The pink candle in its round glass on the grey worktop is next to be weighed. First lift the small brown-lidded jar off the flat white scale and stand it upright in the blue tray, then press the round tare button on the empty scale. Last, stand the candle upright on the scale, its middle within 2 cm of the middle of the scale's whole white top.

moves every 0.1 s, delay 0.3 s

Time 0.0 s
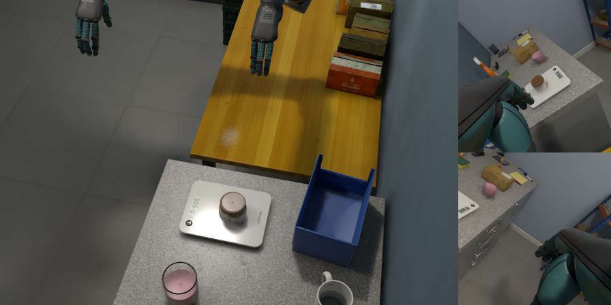C551 R417722531500600500479500402096t515488623i521606624m504606625r487607622e333690574 L521730520500600500522500598096t515512623i521394624m504394625r487393622e554741605

hold
B503500501
B511500502
B523500504
B534499506
B544499508
B552499510
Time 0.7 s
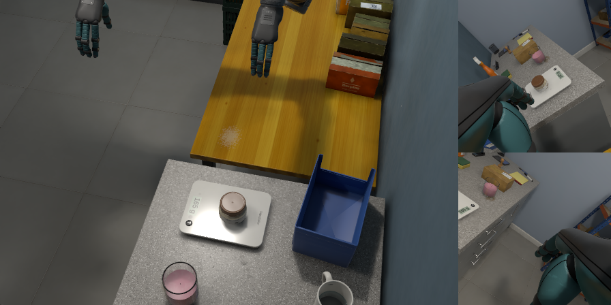C551 R417722527500600500480500402096t515488623i521606624m504606625r487607622e333690568 L521730517500600500521500598096t515512623i521394624m504394625r487393622e554741601

B558498511
B563498512
B565498513
B566496513
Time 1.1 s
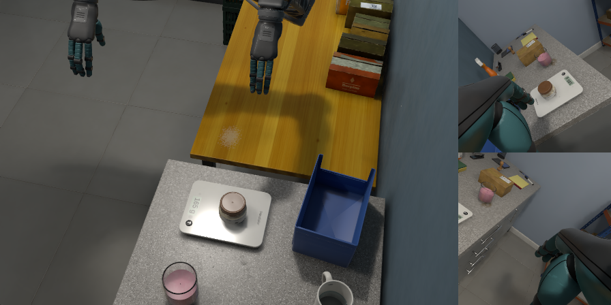C551 R415722505500600500483500401096t515488623i521606624m504606625r487607622e330690545 L519730498500600500518500598096t515512623i521394624m504394625r487393622e550741584

B564495512
B560496511
B555496510
B548496509
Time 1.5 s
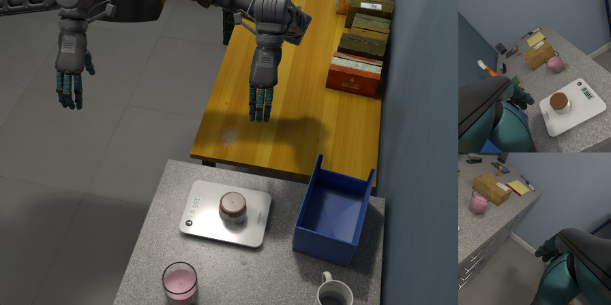C551 R413722477500600500487500401096t515488623i521606624m504606625r487607622e326690513 L517730474500600500514500599096t515512623i521394624m504394625r487393622e545741561

B539496508
B528496506
B517498503
B507500501
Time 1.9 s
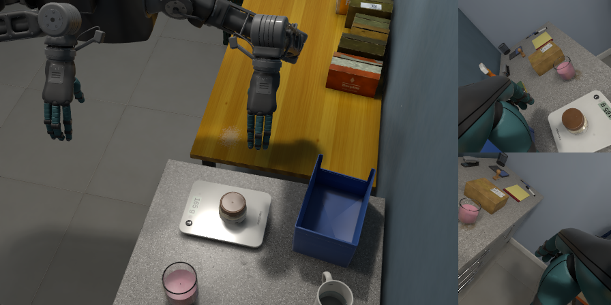C551 R411721455500600500490500401096t515488623i521606624m504606625r487607622e324690490 L516730455500600500512500599096t515512623i521394624m504394625r487393622e541741544

hold
hold
hold
hold
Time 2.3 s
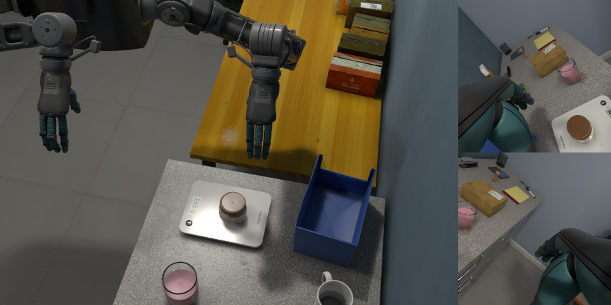C551 R411722451500600500490500400096t515488623i521606624m504606625r487607622e324690485 L516730452500600500511500599096t515512623i521394624m504394625r487393622e540740540

hold
hold
L497509497500501500500
L493520493
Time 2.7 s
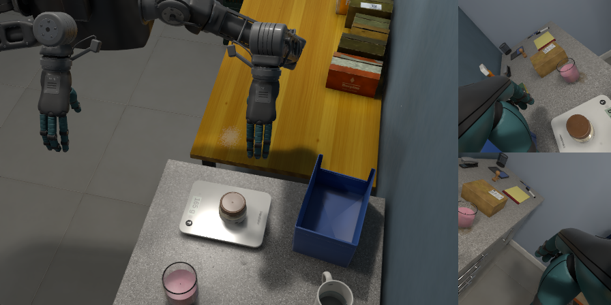C551 R411722451500600500490500400096t515488623i521606624m504606625r487607622e324690485 L516730452500600500511500599096t515512623i521394624m504394625r487393622e540741540

L489531488500502500500
L486539485500503500500
L485544483500504500500
L484546483499504500500
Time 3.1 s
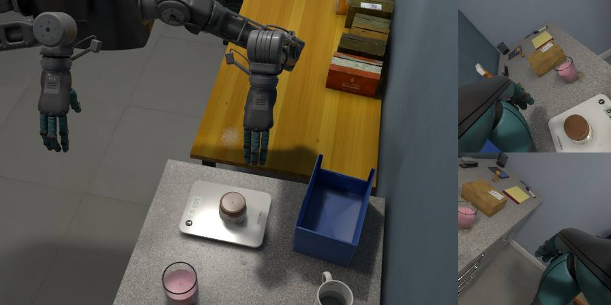C551 R411722451500600500490500400096t515488623i521606624m504606625r487607622e324690485 L513738449500600500513500599096t515512623i521394624m504394625r487393622e539743541

L485545483499503500500
L486542485500503500500
L489532488
L492522492499502500500
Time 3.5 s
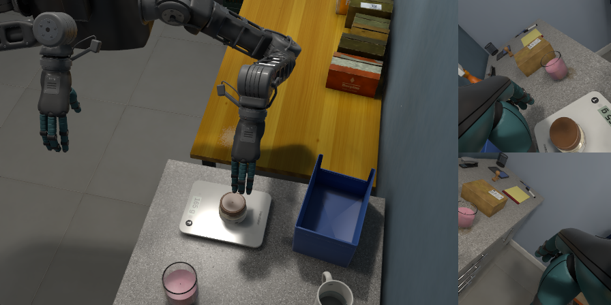C551 R411722451500600500490500400096t515488623i521606624m504606625r487607622e324690485 L506757442500600500518500598096t515512623i521394624m504394625r487393622e537748542

L496511496
hold
L500500500
hold
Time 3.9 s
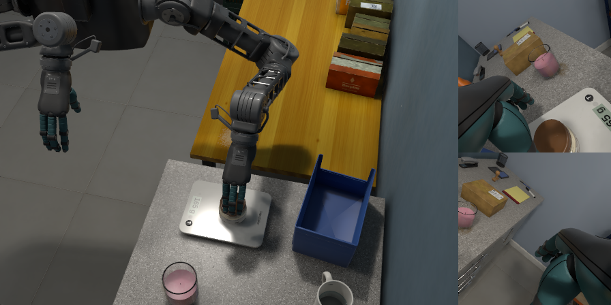C551 R411722451500600500490500400096t515488623i521606624m504606625r487607622e324690485 L503768438500600500521500598096t515512623i521394624m504394625r487393622e535750542

L500502500t500499500i500501500r500501500
L499510500t500494502i500503501m500502500
L499519500t500496501i500504501m500505500r500505500
L499527501t500496501i500505501r500505500
L499531501t500492500i500509500m500510500r500510500
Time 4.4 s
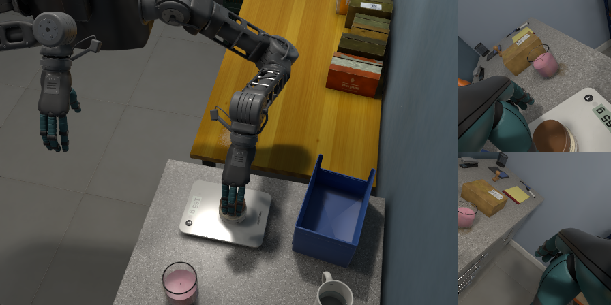C551 R411722451500600500490500400096t515488623i521606624m504606625r487607622e324690485 L503769438500600500521500598096t515511623i521395624m504394625r487394622e535751542

L500528500t500488500i500512500m500512500r500512500
L500521500t500489500i500511500m500512500r500512500e498503505
L500511500t500489500i500512500m500512500r500512500
Lt500489500i500511500m500512500r500512500
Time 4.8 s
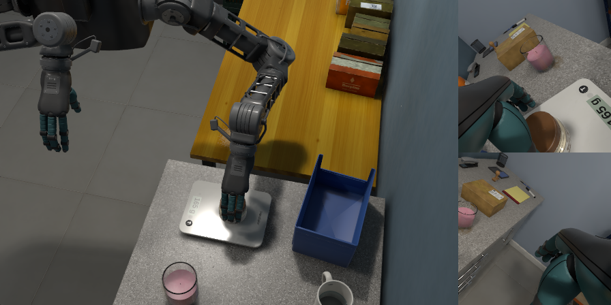C551 R411722451500600500490500400096t515488623i521606624m504606625r487607622e324690485 L502780438500600500521500598085t515503625i521404626m504402625r488402622e533755546

Lt500493500i500502500m500501500r500504500
Lt500482499i500506500m500501500
Lt501471496i499512499m500504499
Lt502470496i499515499m500507499
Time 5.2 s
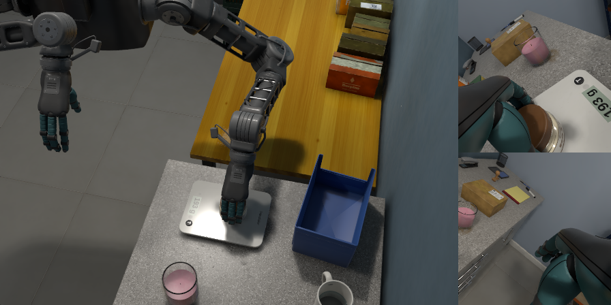C551 R411722451500600500490500400096t515488623i521606624m504606625r487607622e324690485 L502784438500600500521500598065t515494625i521415626m504414626r488417622e533755546

Lt502470495i499518498m500511498r500503500
L500498500i499520498m501513498
L500491500
L500481499r500504500
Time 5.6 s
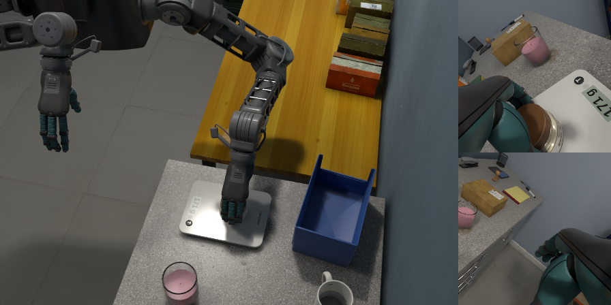C551 R411722451500600500490500400096t515488623i521606624m504606625r487607622e324690485 L502784438500600500521500598063t515490624i521413625m504411625r488416622e533755546

L500474499
L500472500
L500482500
L500494500
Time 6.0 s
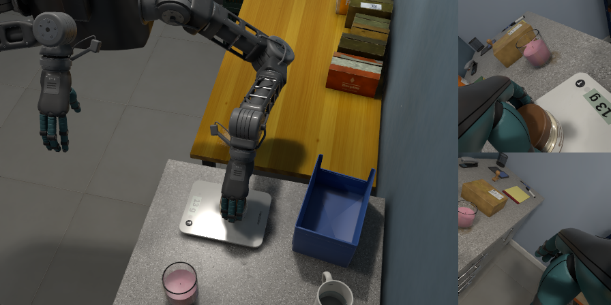C551 R411722451500600500490500400096t515488623i521606624m504606625r487607622e324690485 L502779438500600500521500598063t515491625i521414625m504412625r487418622e534753545

L500499500
hold
L500498500
L500489500
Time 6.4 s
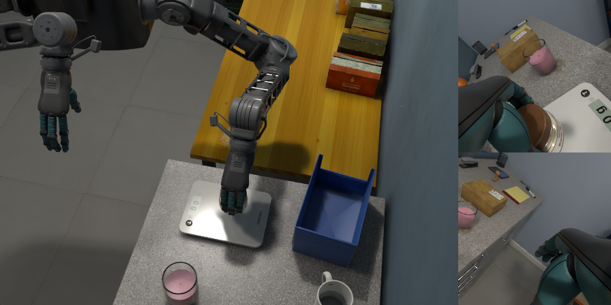C551 R411722451500600500490500400096t515488623i521606624m504606625r487607622e324690485 L502773438500600500521500598063t515491625i521414625m504413625r487418622e535751544

L500478500
L501466499
L502457499
L509456499
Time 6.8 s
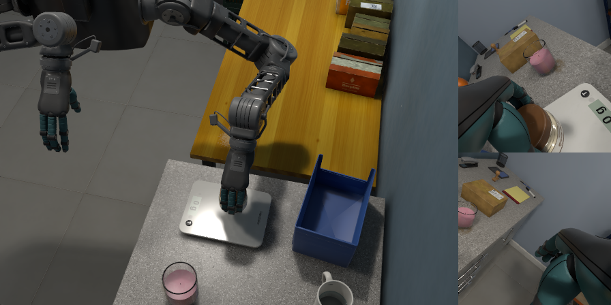C551 R411722451500600500490500400096t515488623i521606624m504606625r487607622e324690485 L502770438500600500521500598063t515491625i521414625m504413625r487418622e536750542

L518460499
L530471498501501500500
L540482497501502500500
L547492496500502500500
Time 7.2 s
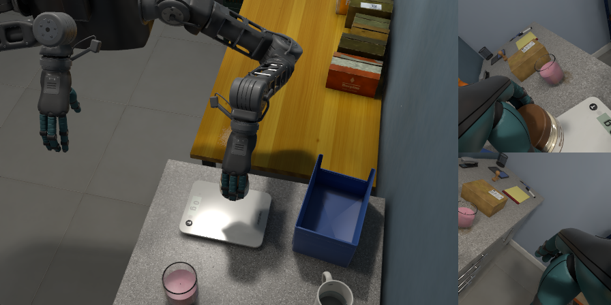C551 R411722451500600500490500400096t515488623i521606624m504606625r487607622e324690485 L505753438500600500521500598063t515491625i521414625m504413625r487419622e539743537

L550497496500503500500
L552500496500503500500
L552499496500502500500
L552500496500502499500
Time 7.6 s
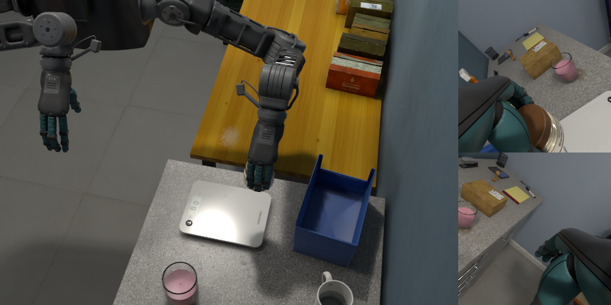C551 R411722451500600500490500400096t515488623i521606624m504606625r487607622e324690485 L523746437500600500524500597063t515491625i521414625m504413625r487419622e540741537

L551500496499502499500
L549504496500502500500
L545511496500502500500
L535522497500502499500e501494499
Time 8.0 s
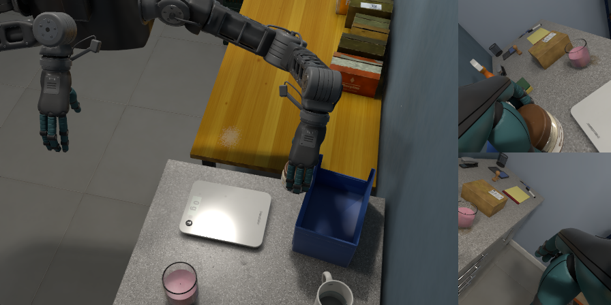C551 R411722451500600500490500400096t515488623i521606624m504606625r487607622e324690485 L546746435500600500528500596063t515491625i521414625m504413625r487419622e541737535

L523533498e499503501
L512544499e495514502
L505550499e492521504
L501551500e492521505
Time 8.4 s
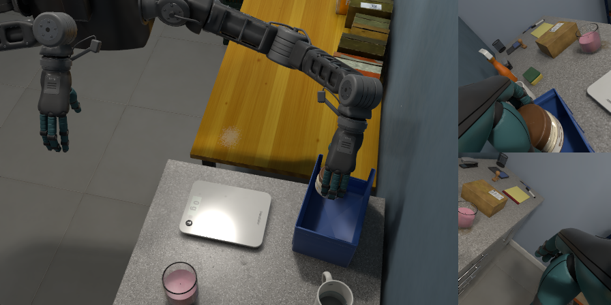C551 R411722451500600500490500400096t515488623i521606624m504606625r487607622e324690485 L564753434500600500531500595063t515491625i521414625m504413625r487419622e542734533

L500549500
L500541500
L500532500
L500521500
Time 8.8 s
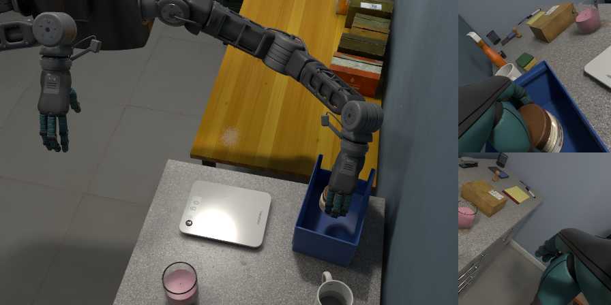C551 R411722451500600500490500400096t515488623i521606624m504606625r487607622e324690485 L566775434500600500531500595063t515491625i521414625m504413625r487419622e538743535

L501512500
L500505499
hold
Lt500470495m500511499r501503499
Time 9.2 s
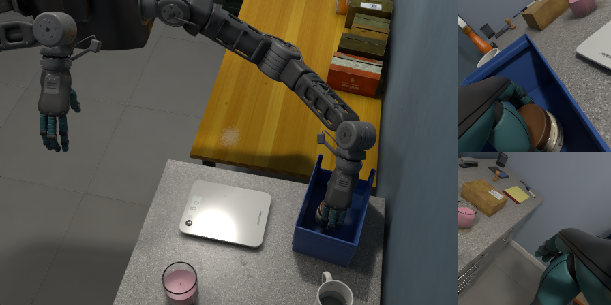C551 R411722451500600500490500400096t515488623i521606624m504606625r487607622e324690485 L566788434500600500531500595063t515491625i521414625m504413625r487419622e536747535

hold
L500501501t500477497i500514499m500508499
L500500501t500492500i500505500m501503500r500501500
Lt500501500i500499500m500499500r500499501
L500500500t500503500i500497500m500497500r500496501
Lt500504500i500495500m500495500r500494500
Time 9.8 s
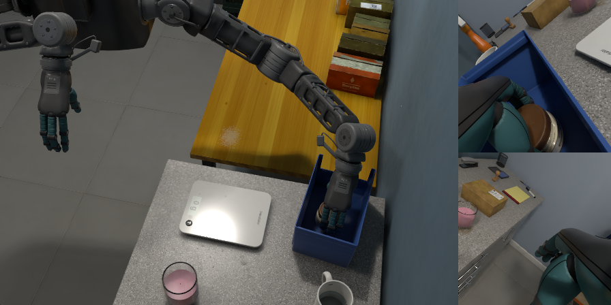C551 R411722451500600500490500400096t515488623i521606624m504606625r487607622e324690485 L566788433500600500531500595063t515492625i521414625m504413625r488419621e536747535

Lt500517499i500484500m500483500r500480499
L500498500t500517499m500486500r500484499
L500490500t500511499m500491500r500488500
L500479500i500499500r500495500
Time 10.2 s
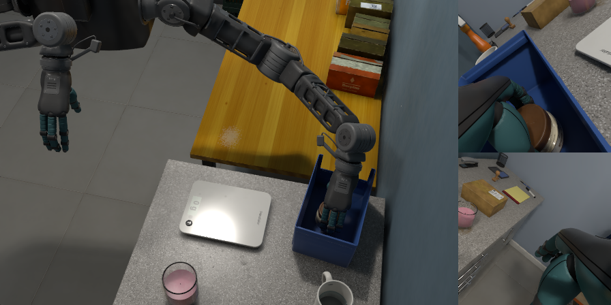C551 R411722451500600500490500400096t515488623i521606624m504606625r487607622e324690485 L566788433500600500531500595078t515499625i521406626m504406626r487411622e536747535

L500465500
L500454500
L497449499t500499500
L493449498
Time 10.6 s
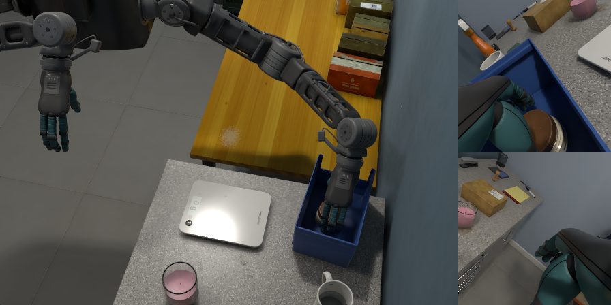C551 R411722451500600500490500400096t515488623i521606624m504606625r487607622e324690485 L565779434500600500531500595096t515510624i521397625m504397625r487397622e538744535

L482458497498497500500
L470469495497494500500
L457484494496492501500e498509509
L450493491494490501500
